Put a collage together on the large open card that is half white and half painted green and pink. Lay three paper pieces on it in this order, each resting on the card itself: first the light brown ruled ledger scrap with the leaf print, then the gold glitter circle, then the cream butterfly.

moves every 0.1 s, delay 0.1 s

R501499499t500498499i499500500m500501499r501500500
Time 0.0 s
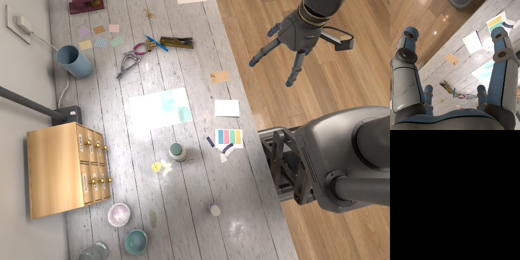C577 R555607323500600501403500477126t500427623i572500623m500572623r428500623e605521285

Rt500486492i497500500m500513493r503500500
Rt500478485i492500502m500514492r516500504
Rt500479485i491500502m500514492r516500504
Rt500486489i491500502m500513491r516500504
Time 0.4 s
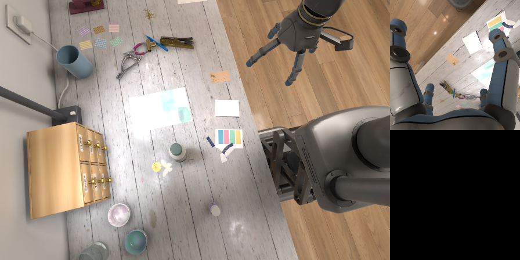C577 R555607323500600500403500477126t500408611i566500625m500585617r439500626e605521285

Ri492500501m500513490r516500502
Ri494500500m500510492r516500501
Ri494500500r516500500
Ri494500500r516500500
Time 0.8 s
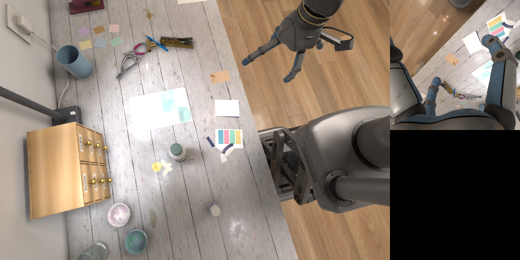C577 R555607323500600500403500477126t500402606i557500625m500597607r457500628e605521285

Ri494500499r515500498
Ri495500500r515500498
Ri495500499r515500497
Ri495500499r513500498
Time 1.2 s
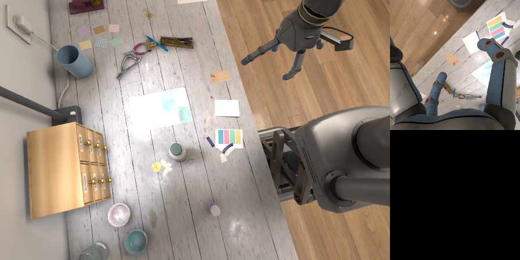C577 R555607323500600500403500477126t500401605i551500625m500598607r474500626e605521285

Rr512500497
Ri496500499r509500498
Ri497500499
R502498500
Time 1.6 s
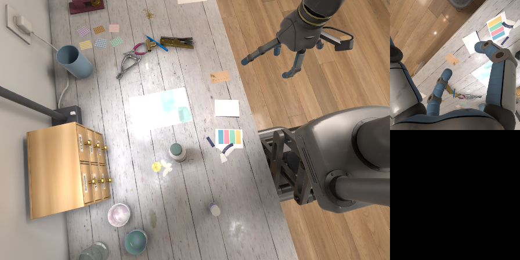C577 R555607323500600500403500477126t500401605i546500624m500598607r486500624e605521285

hold
R502498499
hold
hold
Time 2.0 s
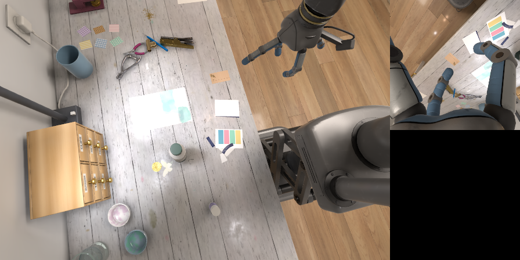C577 R555606323500600500403500477126t500401605i545500623m500598607r487500624e605521285

hold
R501502500e500503500
R501507500e500508500
R501513499e500514500
R501517499e500518500
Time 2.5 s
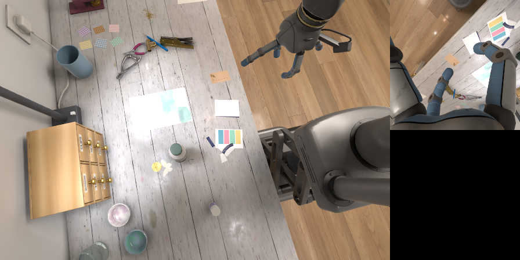C577 R555610323500600501403500477126t500401605i545500623m500598607r487500624e605524285

R502520500e500520500
R502523500e499521501
R501522499e499521501
R501519499e500520500
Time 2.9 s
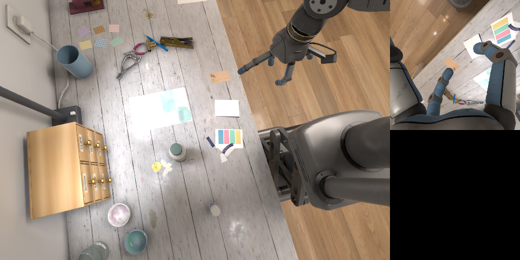C577 R556620323500600500403500477126t500401605i545500623m500598607r487500624e605533286

R501518500e500520500
R501518500e500520500
R501518500e500520500
R501518499e500520500
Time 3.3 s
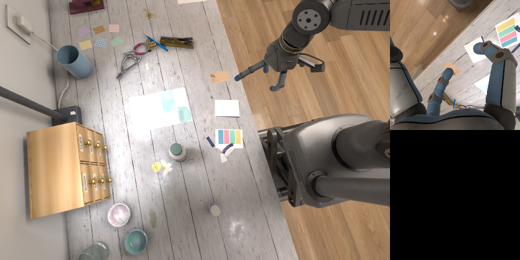C577 R556628323500600500403500477126t500401605i545500623m500598607r487500624e605540286

R501518499e500520499
R501518499e500520500
R501519500e500520500
R501518500e500520500
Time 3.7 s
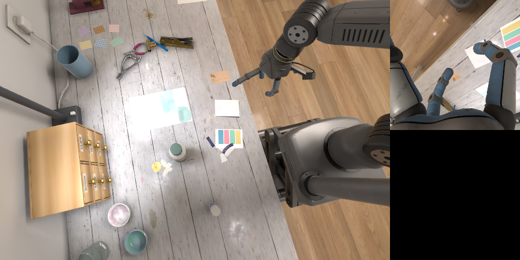C577 R555637323500600500403500477126t500401605i545500623m500598607r487500624e605549285

R501518500e500520500
R501518500e500520500
R501519499e500520500
R501519499e500520500
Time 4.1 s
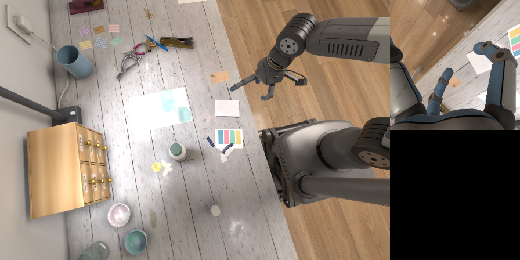C577 R555647323500600500403500477126t500401605i545500623m500598607r487500624e605560286

R501519499e500520500
R501519500e500520500
R501517500e500520500
R501514500e502519499
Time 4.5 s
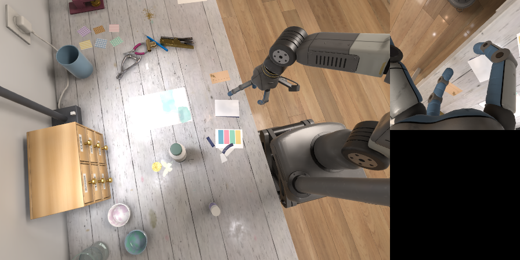C577 R555656323500600500403500477126t500401605i545500623m500598607r487500624e605569285

R501509499e502515498
R501503499
hold
hold
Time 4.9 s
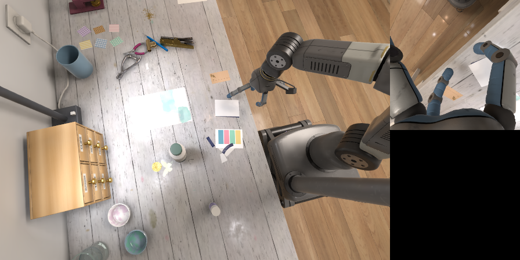C577 R556658323500600501403500477126t500401605i545500623m500598607r487500624e605573285

hold
hold
R495499502500507502500
R487498505499515504500
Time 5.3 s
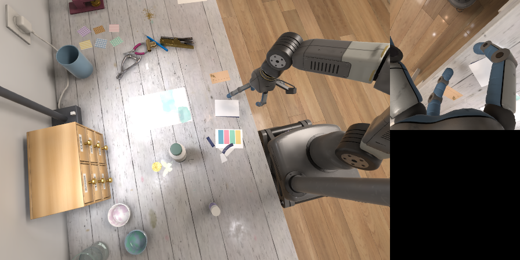C577 R554658323499600500402499481126t500401605i545500623m500598607r487500624e605573285

R479497508498522507500
R474496511497528509500
R471495512497531509500
R470495512496532509500
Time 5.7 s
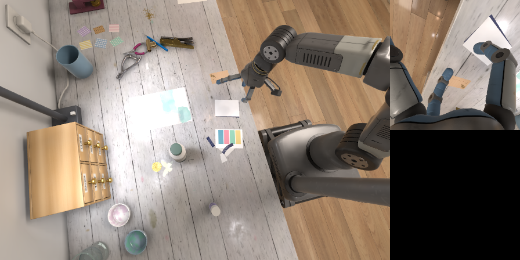C577 R545657327489599499402489515126t500401605i545500623m500598607r487500624e602574288

R470494513495531510500
R471494514494531510500
R470495514493531510500
R469495514492530510500
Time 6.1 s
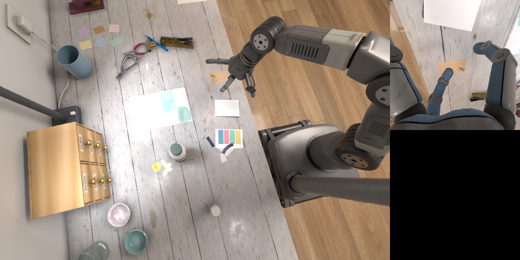C577 R530655333474597499422480560126t500401605i545500623m500598607r487500624e597578292

R470496514491530510500
R472499514490530509500
R477508512488529507500
R483516510486528504500
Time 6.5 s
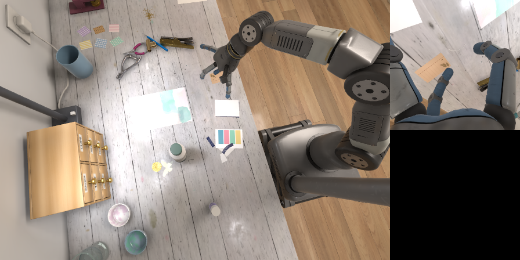C577 R516655340461592499465486593126t500401605i545500623m500598607r487500624e590585299

R491517507488522502500
R497514503492515500500
R501507500496508500500
hold
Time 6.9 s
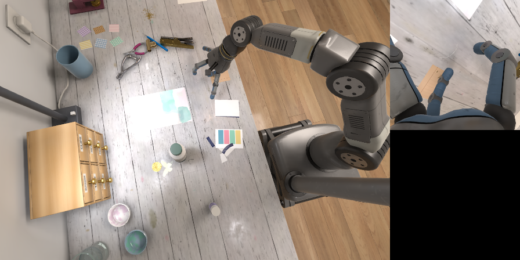C577 R513662342459591497490499599126t500401605i545500623m500598607r487500624e587589302

hold
hold
R501504500
R500509500
R500512500
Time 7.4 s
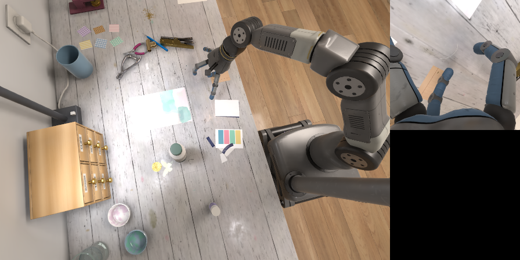C577 R513663342459591497490499599126t500401605i545500623m500598607r487500624e586590302

R501512500500500500500
R501510500
R501506499
R501502499
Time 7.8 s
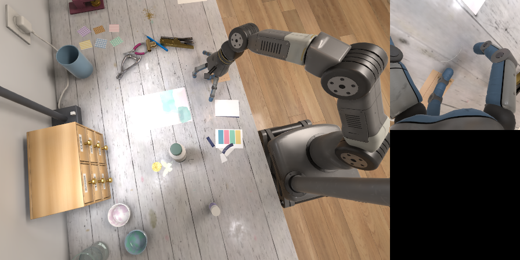C577 R513668342459591497490499599126t500401605i545500623m500598607r488500623e585591303

Rr496500501
Rr494500502
Rr491500503
Rr489500504
Rr487500504
R501501499r486500505
R501502499501499499500r486500505
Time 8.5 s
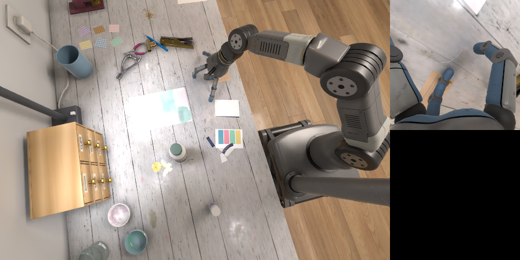C577 R513669342459591497490499599126t500401605i545500623m500598607r488500622e585591303

hold
R501503499500499499500
Rr487500505
R501503499500500499500
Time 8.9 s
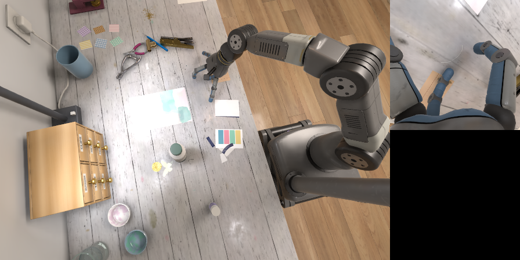C577 R513669342460592497488498599126t500401605i545500623m500598607r488500622e585591303

hold
hold
R506502501
R511501502499499500500
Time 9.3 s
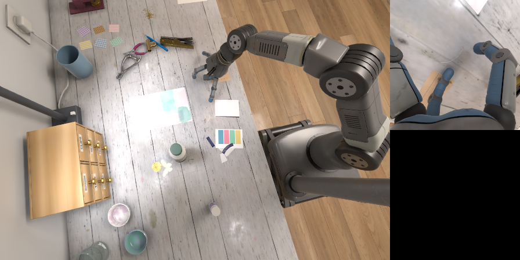C577 R513669342461592497489498599126t500401605i545500623m500598607r489500622e585591303

R517501503
R522501504499500499500r486500505
R524501505499499498500
R524501505499498498500r486500505
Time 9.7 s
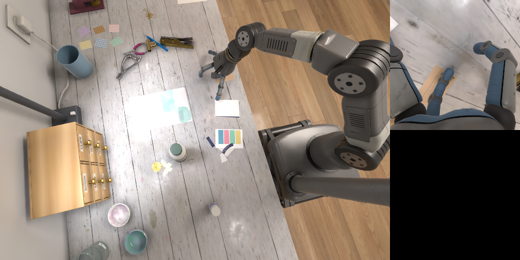C577 R521669344462592496488499599126t500401605i545500623m500598607r488500622e589588304

R523502504499499498500
R523502504499499498500
R519502503500499498500
R514501502500499498500
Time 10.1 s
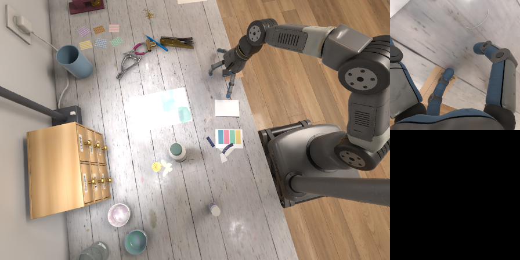C577 R530669346464593495486500599126t500401605i545500623m500598607r488500622e593586304

R508501501
R504502500
hold
hold
R501500500
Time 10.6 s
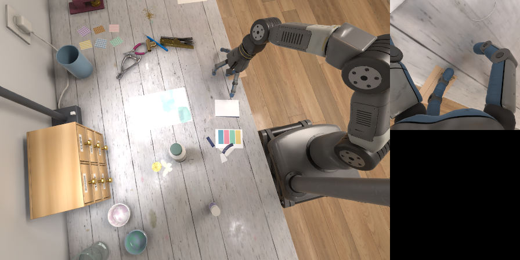C577 R532669347465593494486500599126t500401605i545500623m500598607r488500622e594586304

R500498500
R500495501500500501500
R502493501500499503500r488500504
R510491501499498507500r493500503
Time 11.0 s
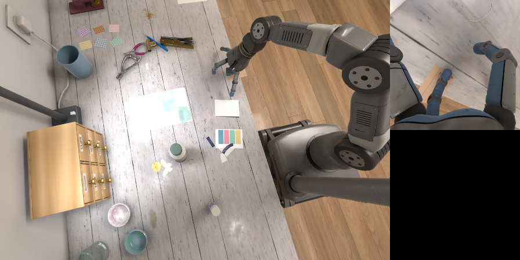C577 R532667347463593494485500599126t500401605i545500623m500598607r480500626e594585304

R519490501497497510500r501500500
R526491504496497511500
R528492506496497511500
R529493506497498512500
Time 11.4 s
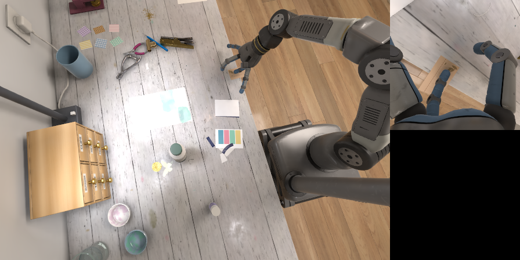C577 R541663349449585487480503598126t500401605i545500623m500598607r480500626e603582305

R530495506498498512500
R529500505499498512500
R525505505500499512500
R517508503500499510500
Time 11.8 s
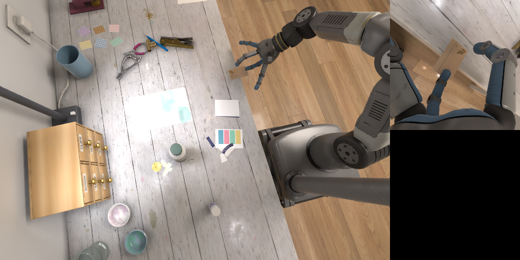C577 R553663352434574485478501598126t500401605i545500623m500598607r480500626e610581308

R509510501500499507500
R504507500
hold
hold
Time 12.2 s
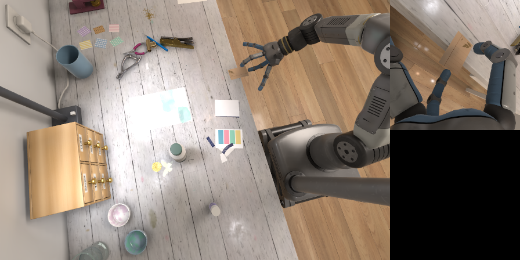C577 R555666352430570484477500597126t500401605i545500623m500598607r480500626e612583311

hold
R502502499
R503505499
R503509500
R503511500
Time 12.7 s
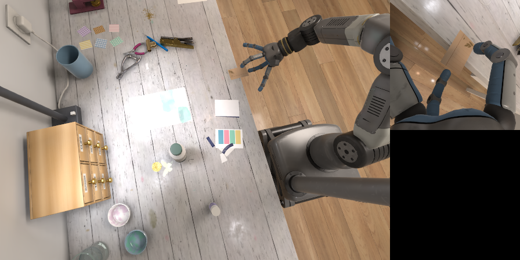C577 R556668352430570484477499597126t500401605i545500623m500598607r480500626e611584312

R499509499
R495506497
R492502497
R491498497
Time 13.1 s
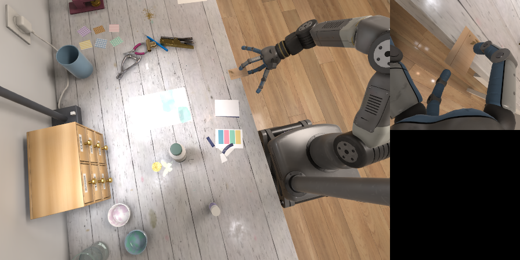C577 R554672352430570484477500597126t500401605i545500623m500598607r480500626e610586314

R492496497
R493494497
R494492498
R496490499
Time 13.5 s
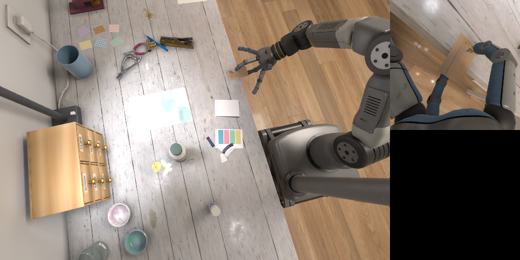C577 R550671351430570484477500597126t500401605i545500623m500598607r480500626e608585312

R498491499
R499493499
R500495499
hold
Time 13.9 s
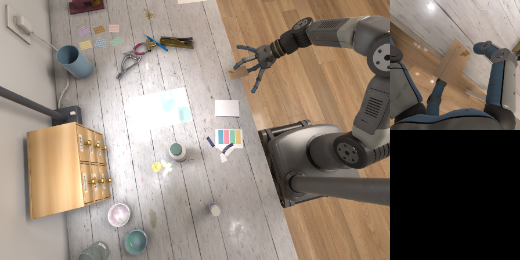C577 R549668351430570484477499597126t500401605i545500623m500598607r480500626e608584311

hold
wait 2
Ri489500501r504500499
Ri494500503r505500498
Ri491500501r505500498
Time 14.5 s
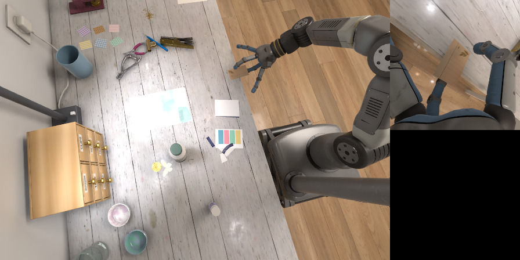C577 R549668351430570484477500597126t500401605i541500624m500598607r482500625e608584311

Ri490500500r504500498
Ri488500499r502500499
Ri489500499
Ri489500499
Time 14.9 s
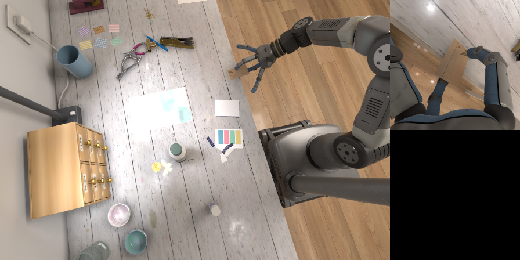C577 R549668351430570484477500597126t500401605i530500625m500598607r486500623e608584311

Ri489500498
Ri489500498
Ri489500498
Ri490500497
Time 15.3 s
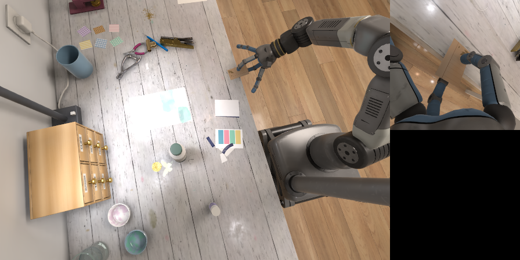C577 R549668351430570484477500597126t500401605i518500623m500598607r486500623e608584311

Ri490500497
Ri489500496
Ri490500496
Ri490500495
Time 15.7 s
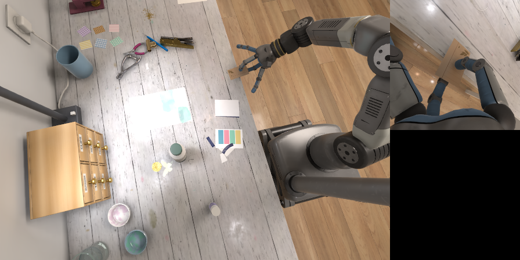C577 R549668351430570484477500597126t500401605i507500620m500598607r486500623e608584311

Ri492500496
hold
hold
R501497499t500496497
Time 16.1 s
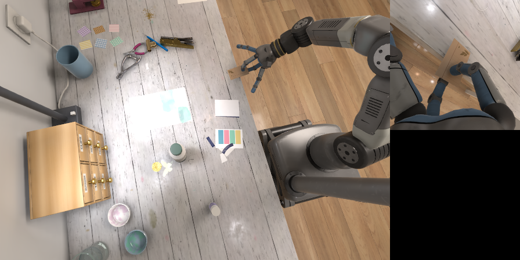C577 R549668351430570484477500597126t500402607i498500615m500598607r486500623e608584311

R501494499t500495496
R501490499t500496496
R501485500t500499499
R501481500t500501500
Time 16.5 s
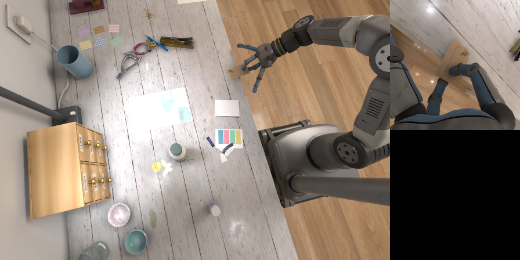C577 R549665350430570484477500597126t500398603i497500615m500598607r486500623e609582309

R501481499t500501501
R501484499t500500499
R501490500t500497497
hold
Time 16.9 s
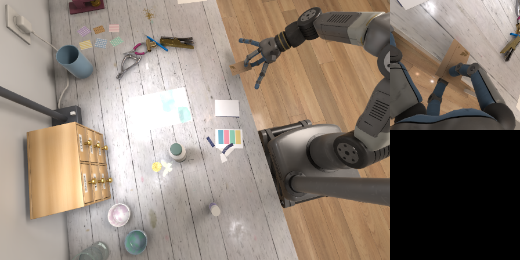C577 R549658351430570484477499597126t500401606i497500615m500598607r486500623e610580307

hold
hold
R494495496499500504500
R486490493498500508500
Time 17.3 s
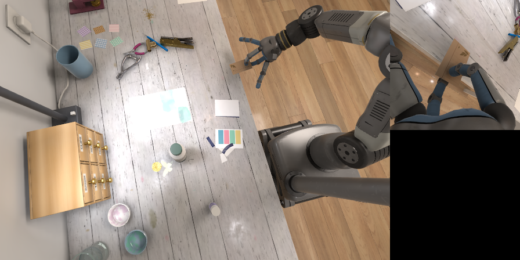C577 R549658350430569484477500597126t500398602i497500615m500598607r486500623e610580307

R476487489497500510500
R467485485497501511500
R461488482499501508500
R458493481500500504500
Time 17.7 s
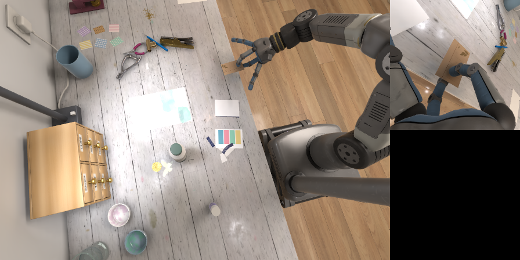C577 R536652345420558482478500597126t500398602i497500615m500598607r486500623e606580305

R457496480
R457497481500501500500
R458498481500502499500
R458499481501503499500
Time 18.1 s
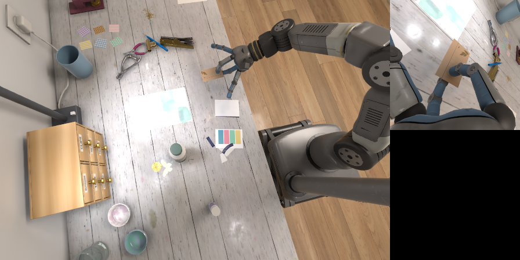C577 R516651336420557482478500598126t500398602i497500615m500598607r486500623e598582302

R457499481501503498500
R457500481501504497500
R457502481501505497500
R460504482500505497500
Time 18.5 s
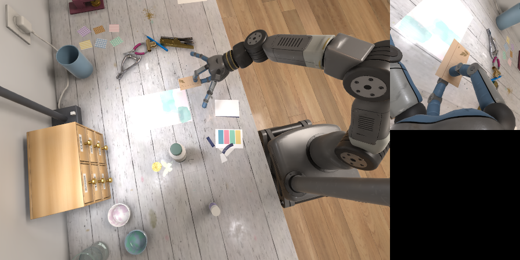C577 R499652329421560486483500598126t500398602i497500615m500598607r486500623e590584299

R470511486501504496500
R480517491501503494500
R490518496501503494500
R498517499501502494500
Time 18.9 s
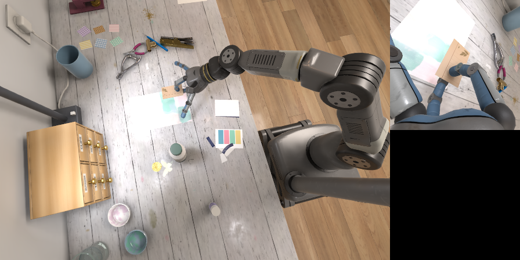C577 R484658323426567492489500599126t500398602i497500615m500598607r486500623e580591296

R501514499501501494500
R500511499501501495500
R500508499500500496500
R501506500500500497500
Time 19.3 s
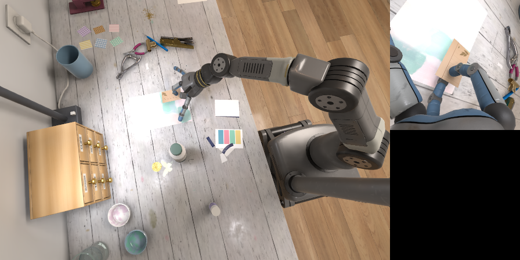C577 R484665323432573494491500600126t500398602i497500615m500598607r486500623e577594296

hold
hold
hold
hold
Ri507500505
